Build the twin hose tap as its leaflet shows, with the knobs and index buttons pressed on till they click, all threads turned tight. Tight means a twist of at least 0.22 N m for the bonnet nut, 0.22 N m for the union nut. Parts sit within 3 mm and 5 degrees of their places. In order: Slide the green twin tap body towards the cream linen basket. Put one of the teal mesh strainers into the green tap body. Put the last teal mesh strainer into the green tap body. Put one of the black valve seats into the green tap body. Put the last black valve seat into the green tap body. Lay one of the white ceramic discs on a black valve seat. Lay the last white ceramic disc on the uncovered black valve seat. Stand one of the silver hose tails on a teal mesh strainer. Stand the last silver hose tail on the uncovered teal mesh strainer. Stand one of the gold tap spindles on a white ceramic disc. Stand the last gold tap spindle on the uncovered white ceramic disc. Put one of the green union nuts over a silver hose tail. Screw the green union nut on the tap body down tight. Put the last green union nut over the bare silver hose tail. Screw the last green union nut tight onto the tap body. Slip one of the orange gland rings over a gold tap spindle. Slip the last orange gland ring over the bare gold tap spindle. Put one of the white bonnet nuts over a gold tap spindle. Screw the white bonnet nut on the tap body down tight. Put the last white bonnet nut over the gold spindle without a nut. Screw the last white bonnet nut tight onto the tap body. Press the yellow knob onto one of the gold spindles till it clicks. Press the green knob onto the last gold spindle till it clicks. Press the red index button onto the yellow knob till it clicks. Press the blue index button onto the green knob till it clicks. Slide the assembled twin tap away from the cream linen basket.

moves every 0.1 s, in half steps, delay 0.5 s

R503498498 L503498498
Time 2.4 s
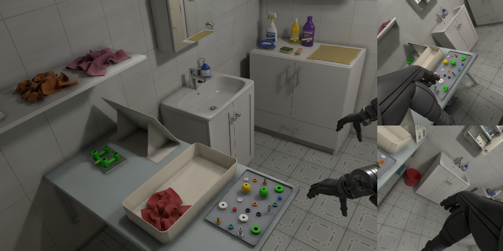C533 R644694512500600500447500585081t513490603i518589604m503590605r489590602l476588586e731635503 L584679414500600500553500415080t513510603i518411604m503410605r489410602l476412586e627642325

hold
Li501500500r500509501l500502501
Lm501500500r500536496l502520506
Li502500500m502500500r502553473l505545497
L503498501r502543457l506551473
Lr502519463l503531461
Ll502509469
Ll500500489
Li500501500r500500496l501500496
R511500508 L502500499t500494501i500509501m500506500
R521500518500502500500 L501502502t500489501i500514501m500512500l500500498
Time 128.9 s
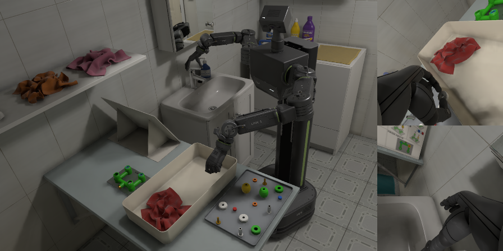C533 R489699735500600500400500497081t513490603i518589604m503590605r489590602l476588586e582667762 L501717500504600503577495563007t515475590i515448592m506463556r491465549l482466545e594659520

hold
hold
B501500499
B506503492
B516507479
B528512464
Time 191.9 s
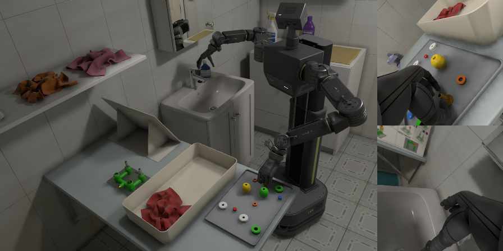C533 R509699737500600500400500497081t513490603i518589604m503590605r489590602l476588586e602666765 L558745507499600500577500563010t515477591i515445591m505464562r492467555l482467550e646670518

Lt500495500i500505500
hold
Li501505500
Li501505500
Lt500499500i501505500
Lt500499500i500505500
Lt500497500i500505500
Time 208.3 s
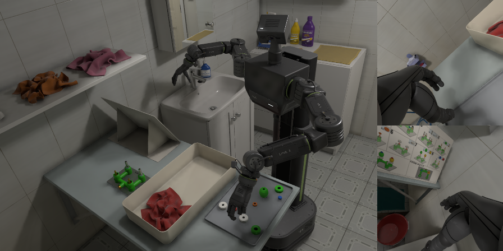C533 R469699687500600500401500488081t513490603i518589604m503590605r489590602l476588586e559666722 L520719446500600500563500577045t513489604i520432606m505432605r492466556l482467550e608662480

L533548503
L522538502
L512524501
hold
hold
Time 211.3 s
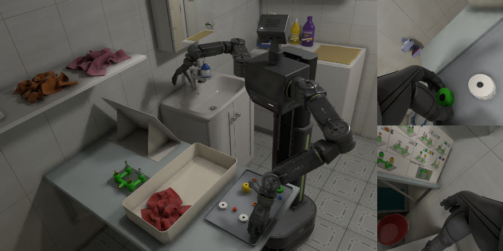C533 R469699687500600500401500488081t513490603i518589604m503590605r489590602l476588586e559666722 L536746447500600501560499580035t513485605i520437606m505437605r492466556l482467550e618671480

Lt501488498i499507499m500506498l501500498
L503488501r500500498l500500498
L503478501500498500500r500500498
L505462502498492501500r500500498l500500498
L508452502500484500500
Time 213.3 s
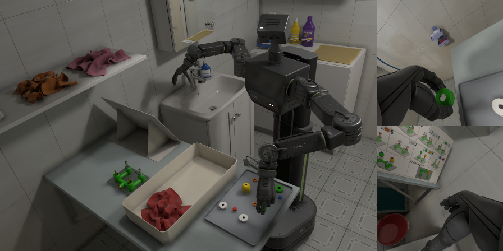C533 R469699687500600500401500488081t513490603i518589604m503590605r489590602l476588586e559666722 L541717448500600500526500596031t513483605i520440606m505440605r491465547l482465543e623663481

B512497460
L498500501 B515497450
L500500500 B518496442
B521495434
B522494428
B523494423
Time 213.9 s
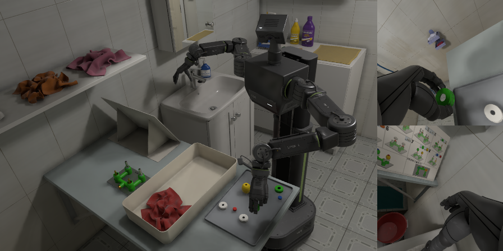C533 R472699692500600500400500492081t513490603i518589604m503590605r489590602l476588586e562666723 L533716450499600500531500595031t513483605i520440606m505440605r491465547l482465543e615663479

B524494421
B524494421
B523494423
B522495426
B521495431
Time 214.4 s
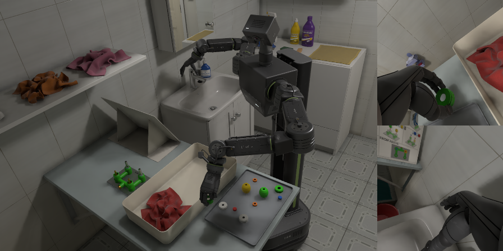C533 R483699715500600500401500515081t513490603i518589604m503590605r489590602l476588586e579666726 L488717465500600500551500586031t513483605i520440606m505440605r491465547l482465543e576663476

B519496438
B517496447
B514497457
B510498467
B506499479
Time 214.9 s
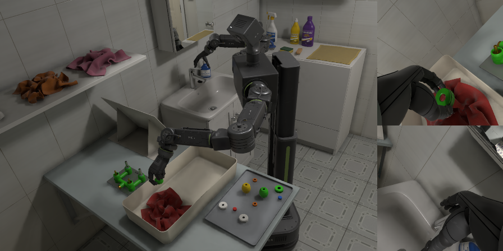C533 R505699741500600500409500542081t513490603i518589604m503590605r489590602l476588586e600666724 L439717500500600500574500568031t513483605i520440606m505440605r491465547l482465543e526663485

B503499491
hold
hold
hold
hold
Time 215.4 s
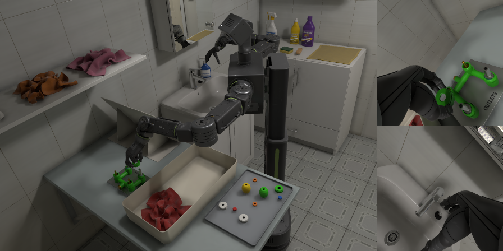C533 R522699754500600500419500558081t513490603i518589604m503590605r489590602l476588586e613666719 L413717529500600500585500553031t513483605i520440606m505440605r491465547l482465543e496663498

L507512498
L515524494
L520534492
L520536492
L517534493
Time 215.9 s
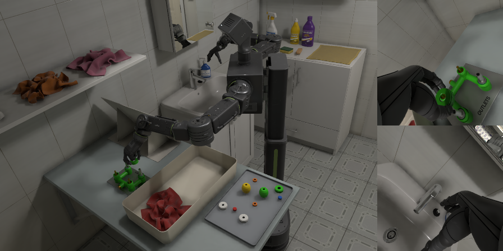C533 R524699755500600500420500560081t513490603i518589604m503590605r489590602l476588586e614666719 L411717532500600500586500551031t513483605i520440606m505440605r491465547l482465543e493663500

L515528494501500498500
L509518497
hold
hold
hold
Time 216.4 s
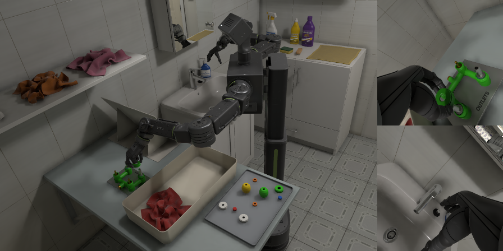C533 R524699755500600500420500560081t513490603i518589604m503590605r489590602l476588586e614666719 L413721531500600500586500551031t513483605i520440606m505440605r491465547l482465543e495664499

hold
L503506499
L503512499
L503520499
L503524499
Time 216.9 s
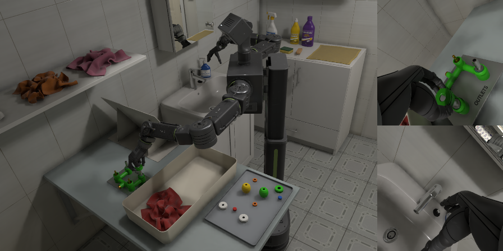C533 R524699755500600500420500560081t513490603i518589604m503590605r489590602l476588586e614666719 L415725530501600501586499551031t513483605i520440606m505440605r491465547l482465543e495665498

L502526501
L503526499
L503526499
L503526499
L502522501
L502518501
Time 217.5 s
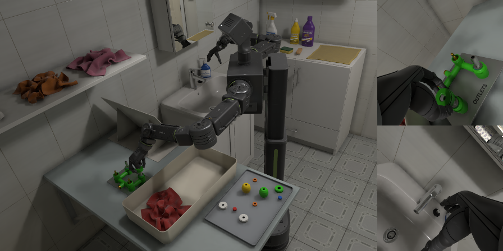C533 R524699755500600500420500560081t513490603i518589604m503590605r489590602l476588586e614666719 L415728530501600500586499551031t513483605i520440606m505440605r491465547l482465543e495666498

L503512499
L503508499
Lt500489498m500504499r500499500
hold
hold
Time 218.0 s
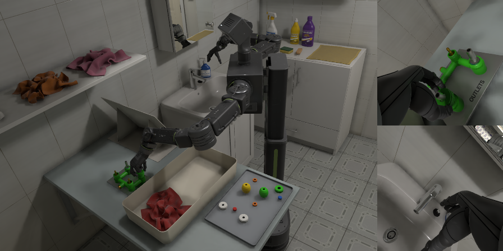C533 R524699755500600500420500560081t513490603i518589604m503590605r489590602l476588586e614666719 L415734530501600501586499551031t513483605i520440606m505440605r491465547l482465543e494668499

L501502498500540500500t500483496i499510498m500507498
L500502500499580502500t501480495i499511497m500509498
L503502499499608502500t501479494i499512497e544494470
L504502499499618502500
L503502499500618500500i498511497m500510497
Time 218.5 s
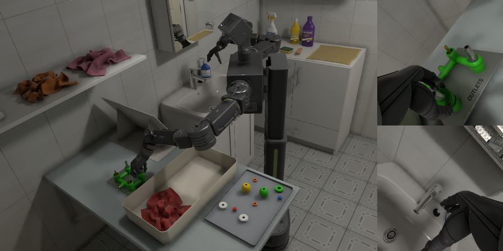C533 R524699755500600500420500560081t513490603i518589604m503590605r489590602l476588586e614666719 L415736530501600501586499551031t513483605i520440606m505440605r491464547l482465543e494668499

L503502499502614501500
L501502498501610503500
L501502498503610503500
L501502498501614503500
L500502500504618501500
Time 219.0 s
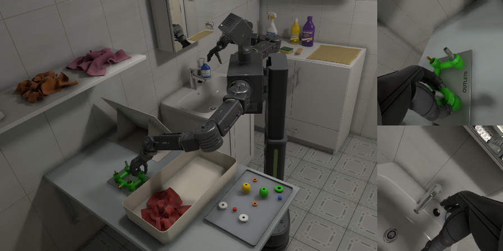C533 R524699755500600500420500560081t513490603i518589604m503590605r489590602l476588586e614666719 L415736531501600499600498493029t513482604i521440605m505440606r491464547l482465543e500668495

L502502501504620501500e428524554
L502500501504622499500
L502500501502598501500
L502500501502560501500
hold
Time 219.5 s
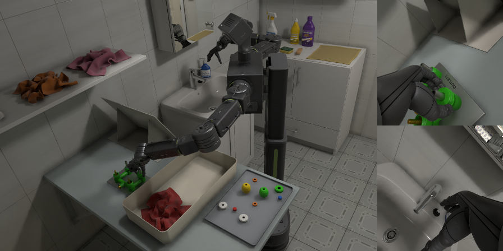C533 R524699755500600500420500560081t513490603i518589604m503590605r489590602l476588586e614666719 L415736530501600498564498423029t514482604i520440605m505440605r491464547l482465543e498669497

hold
Lt499480495i498512497
hold
L502500501498498499500t499486497i499509498m500507498
L502500501499488497500t500496500i500503500m500502500
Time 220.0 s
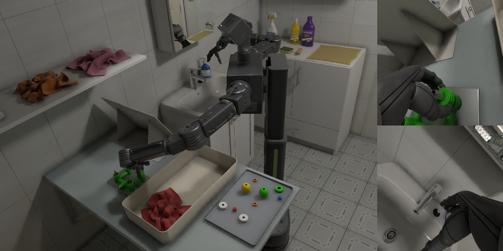C533 R524699755500600500420500560081t513490603i518589604m503590605r489590602l476588586e614666719 L415736531499600500501500400029t514482604i520440605m505440605r491464547l482465543e484674508

L502500501499472497500t501500500i500499500m500499500
L503500499499436497500t501501500i500498500m500498500e546480456
L503500499500402500500i500497500m500498500
L503500499499378502500t501501500i500497500m500498500
L504498499499370504500t500503500i500496500m500495500r500500501l500500501
L502496501501376504500t499503500r500502503l500501503
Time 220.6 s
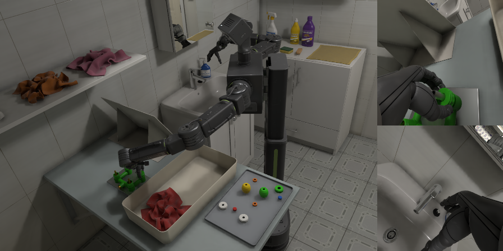C533 R524699755500600500420500560081t513490603i518589604m503590605r489590602l476588586e614666719 L415736531500600499501499400031t514483604i520440605m505440605r491464547l482465543e484674509

L501494503503386505500r500503504
L500494506503390505500r500501505l501501504
L501496504503390505500t499500500m501500500l500500503
L499496502500384506500r500500503
L498496499498376506500r500500502l500500501e464494520
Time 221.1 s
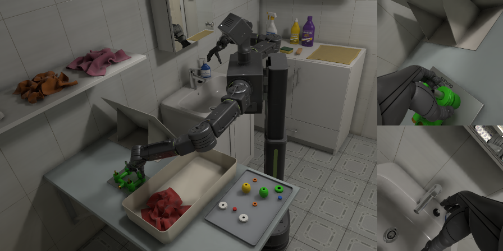C533 R524699755500600500420500560081t513490603i518589604m503590605r489590602l476588586e614666719 L415737530502600497563496422037t514486605i520435606m505436606r491464547l482465543e496669498

L496496499498370506500l500500501
L496494499496368505500r500500501
L499496497497368503500e421498560
Re499498502 L502500501496370499500e411472580
L504502501496370499500e400432606
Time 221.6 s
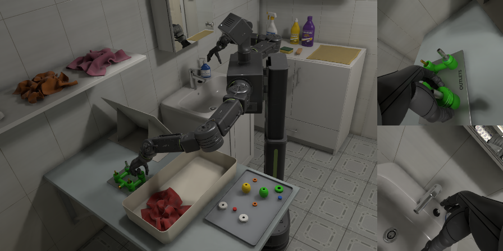C533 R524699755500600500420500560081t513490603i518589604m503590605r489590602l476588586e614666719 L416737531503600500600497494041t513488605i520434605m505433606r491466553l482466548e500667495

L504498499496368499500e399412629
L502488494494378500500e416422628
L500484494494416500500e446450594
hold
hold
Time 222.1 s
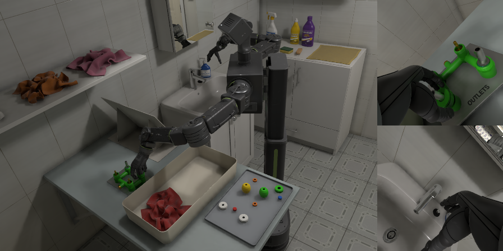C533 R524699755500600500420500560081t513490603i518589604m503590605r489590602l476588586e614666719 L415737531501600501564499577041t513488605i520434605m506433606r491466555l481466549e487666505

L501498496500496500500
hold
Lt500499500i500501500m500502500l501501501
L502498501500502500500t500495500i500505500m500506500
L502498501499506502500
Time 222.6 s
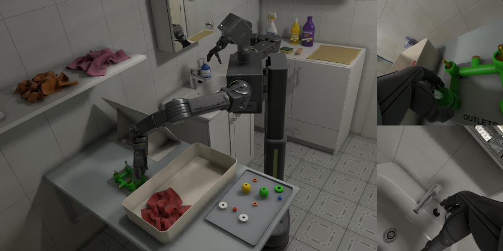C533 R524699755500600500420500560081t513490603i518589604m503590605r489590602l476588586e614666719 L415737531501600500497500600041t513488605i520434605m506433606r491466555l481466549e472653525

L503498499501508503500t500495500i500505500m500506500
L503498499502510501500t500501500i500506500
L503498499500512500500t500499500i500502500m500502499
L502498501500518500500t500490498i499504499m500505498r500500499l500500499
L502500501500546500500t501482496i499506498m499507497r500500497l500500498
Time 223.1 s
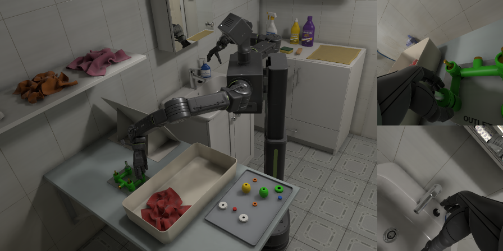C533 R524699755500600500420500560081t513490603i518589604m503590605r489590602l476588586e614666719 L415736530501600500495500600038t513486605i520435606m506436606r491466555l482467550e472653526

L502500501500582500500t501479495i499509498m499509497e538500441
L502500501500612500500i499509498l501500498e565522406
L502500501502626501500i499510498m500510497r500500498l501499498e583550388
L502500501502630501500t500481495r500500498e599570385
L500498500502632501500r500500498l500500498e600570400
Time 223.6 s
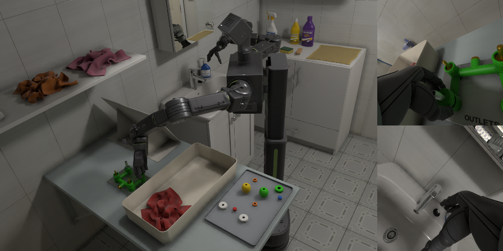C533 R524699755500600500420500560081t513490603i518589604m503590605r489590602l476588586e614666719 L415736530500600500503500600032t513484605i520440606m506440606r491466555l482467550e473652524

L501498498499632502500
L503498499501632503500m501511496r500500498l500500498
L501498498501610504500
L501498498503580505500
L501498498501552503500m500511497r500499498l500499499
